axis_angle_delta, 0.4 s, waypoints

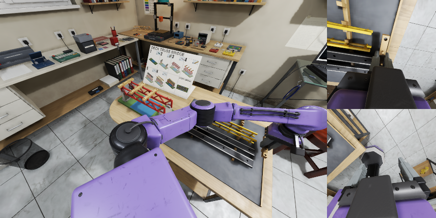R 398 -257 242, 0 0 -100, -1 -100 0, 94. L 618 42 57, 0 0 -100, 46 -89 0, 15. Head 62 47. Camera 88 70 549, 32 60 -73, 88 -47 0

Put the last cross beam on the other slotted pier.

right position: 0.0 0.1 0.0
left position: -9.1 11.7 8.6; rotation: 0.09 1.00 -0.01 0.3; gripper: 0.0
head: -0.2 0.0
